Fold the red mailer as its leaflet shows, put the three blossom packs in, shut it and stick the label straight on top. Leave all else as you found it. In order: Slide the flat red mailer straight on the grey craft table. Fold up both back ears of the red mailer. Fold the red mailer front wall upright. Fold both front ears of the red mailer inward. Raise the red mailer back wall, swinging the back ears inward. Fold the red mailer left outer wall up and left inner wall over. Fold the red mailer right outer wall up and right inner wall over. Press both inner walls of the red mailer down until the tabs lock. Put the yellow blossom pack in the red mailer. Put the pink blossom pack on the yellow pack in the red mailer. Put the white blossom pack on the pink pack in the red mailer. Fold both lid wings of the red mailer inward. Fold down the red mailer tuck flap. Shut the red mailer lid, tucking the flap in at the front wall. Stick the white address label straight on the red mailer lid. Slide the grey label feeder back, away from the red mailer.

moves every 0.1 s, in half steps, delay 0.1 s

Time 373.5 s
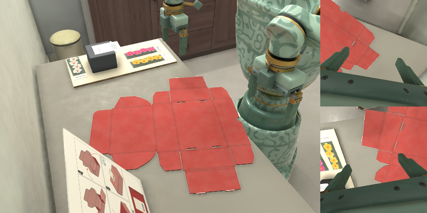C541 R509633480500600501548500412110e500568551 L566625385500600500547500412110e636574370

hold
B498502499
L502500500 B493508496
R502498500 B486516491
B479523487
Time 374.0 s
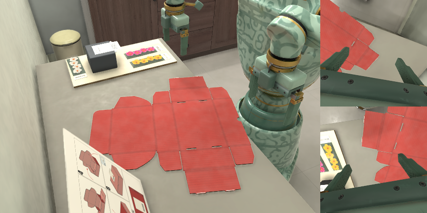C541 R511633480501600501547500412110e502568551 L567625385501600500547500412110e637574369

B473529484
B470533481
L502498500 B468536480
B468536481
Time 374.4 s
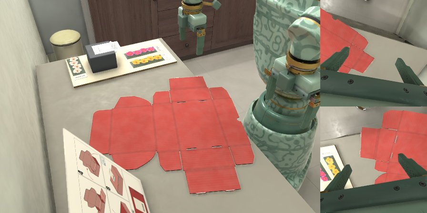C541 R527633480500600501543500410110e519568552 L577625382500600500542500409110e645574363

B470533482
B474529483
B479523486
L498500502 B485517491
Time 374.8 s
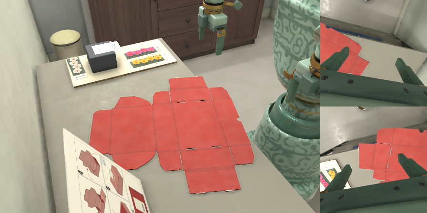C541 R544633479500600501537500407110e543568551 L589625378500600500537500407110e657574354

B492509496
hold
hold
hold
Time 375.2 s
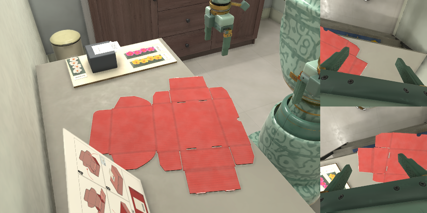C541 R546633478500600501537500407110e546568550 L591625377500600500536500407110e658574353

hold
hold
hold
L496502501498502502500
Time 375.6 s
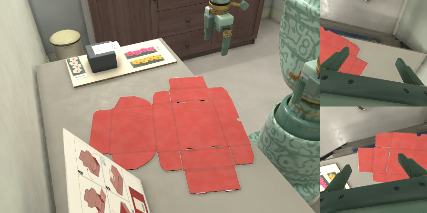C541 R546633478500600501537500407110e546568550 L591625377500600500536500407110e658574353

L492504499495506503500
L488506498493510505500
L482508499491512507500e492492503
L476510499489518508500e490492503
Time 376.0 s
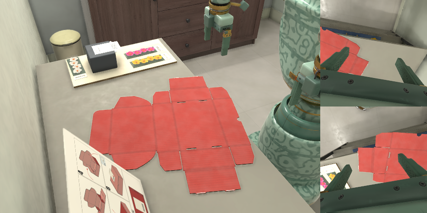C541 R546633478500600501537500407110e546568550 L588626377498600497531498405110e657575353

L470510500486522512500e488496502
L464512501484528514500e483494504
L457514502480532515500e479492505
L451512505477538517500e479496503
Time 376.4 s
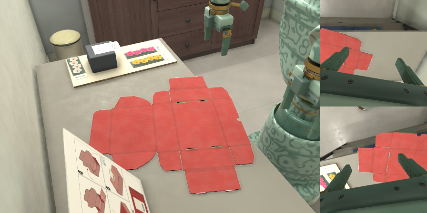C541 R546633478500600501537500407110e546568550 L581629376488598487514489402110e654573354

L446512510475544519500e477494505
L441510516473552520500e477490507
L436506525471560522500e475494506
L434504537469566522500e471496508
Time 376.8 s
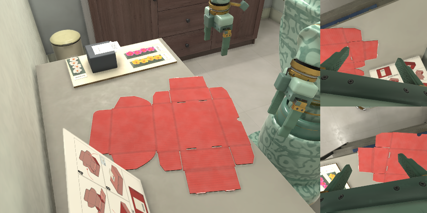C541 R546633478500600501537500407110e546568550 L569632379468592477483470406110e649571355

L432502551466570523500e466496509
L429494560470570528500e473494508
L420474563482558540500e479498507
L409448558501542551500e488504502
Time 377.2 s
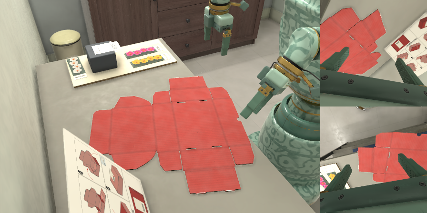C541 R546633478500600501537500407110e546568550 L551630391436575482450442436110e640570358

L407426555516534557500e496504499
L417412559522536556500e500504498
L436410566521542552500e500506498
L455416570516548545500e501510496
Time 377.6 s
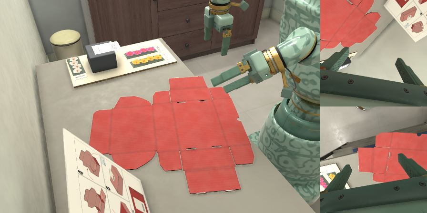C541 R546633478500600501537500407110e546568550 L535616402413549506457433440110e639570358

L477426575511554538500e498508498
L499442577506556529500e498508498
L520464574499560520500e498508498
L533488565492560513500e498508498
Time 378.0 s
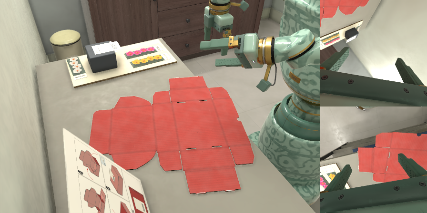C541 R546633478500600501537500407110e546568550 L531602418414526544453425453110e638570358

L548508559483560506500e496510497
L561526555471562502500e494508499
L572546545457562502500e493498503
L576556531451560501500e496498501
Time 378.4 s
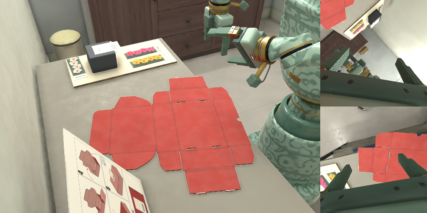C541 R546633478500600501537500407110e546568550 L542605431440534572443418490110e638572358

L575564513450556499500e496498501
L570568492448550497500e493498503
L565568473447544492500e493498503
L555564457447536490500e493498503
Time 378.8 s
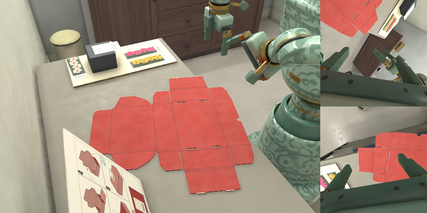C541 R546633478501600501537500407110e546568550 L557619432469562573449425542110e636571358

L546558446447530490500e495494503
L539550439449526491500e491492507
L532540434451520491500e493494505
L524530431453516491500e493498503
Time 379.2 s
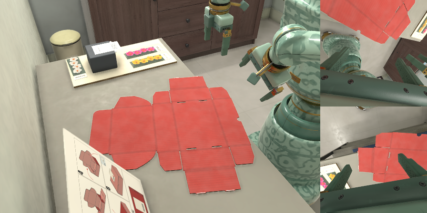C541 R546633478500600501537500407110e546568550 L567631420488586549458451577110e635571359

L520522432457512492500e493494505
L515516438461508492500e493494505
L512510443465504493500e496500501
L509504449471502494500e495496503
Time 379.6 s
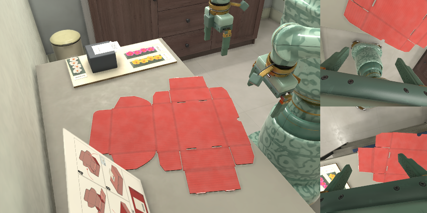C541 R546633478501600501537500407110e546568550 L571636407496598522464479591110e634570360

L507500454474500496500e498498502
L505500464478500497500e500498500
L504500472484500498500e498498502
L503498480488500498500e500494502
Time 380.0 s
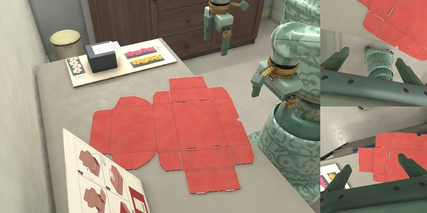C541 R546633478500600501537500407110e546568550 L572637397500600503464497593110e634570360

L501498490e496502501
L501498496e498500502
hold
hold
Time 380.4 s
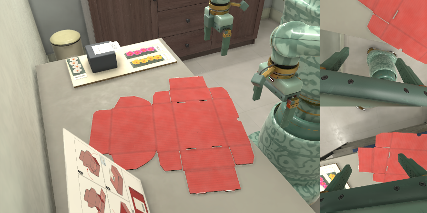C541 R546633478501600501537500407110e546568550 L572637395500600501464500593110e634570360

hold
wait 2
L502498502
R502496500 L502496502
Re498508502 L502496500e500510498
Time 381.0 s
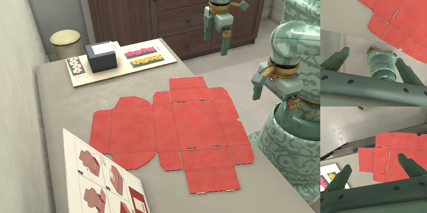C541 R546633478501600501537500407110e546568550 L572636396500600501464499593110e634569360

Re496514501 Le499522496
Re495518503 L500500500498500500500e501524494
Re496518501 Le501520496
R504498503e494520501 Le501522496
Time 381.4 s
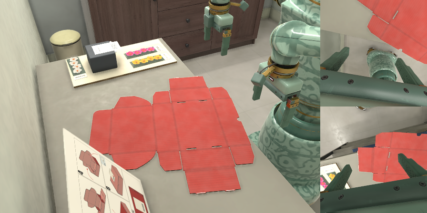C541 R546633478501600500537500407110e545571550 L572637395500600500464500593110e634573359

R502500502e496518501 L502498500e501520496
Re496514499 Le501516496
R502500500
hold
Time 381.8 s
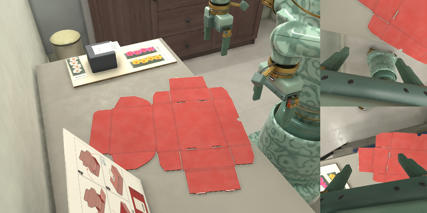C541 R546633478500600500537500407110e544575551 L572636395500600500464500593110e634577358

hold
hold
L500502500
hold
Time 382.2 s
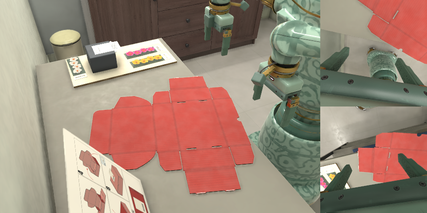C541 R546633478500600501537500407110e544575551 L572636395500600500464500593110e634577359

R500500500500504500494 L498502500500500500481
R496504497500520500500 L474512496500506500500
R493508495500544500492 L444526494500512500470
R489516490500572500500 L411544489502520500500
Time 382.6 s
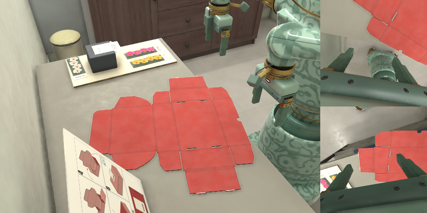C541 R546633478500600501527500404097e544575550 L568638395500600500467500594076e632577359

R486520488498594502494 L385556485502526500481
R484520488498600502500 L379560485500528500500
R484520488498594500494 L389554488500526502488
R486518488500590500500 L423536491499518504500
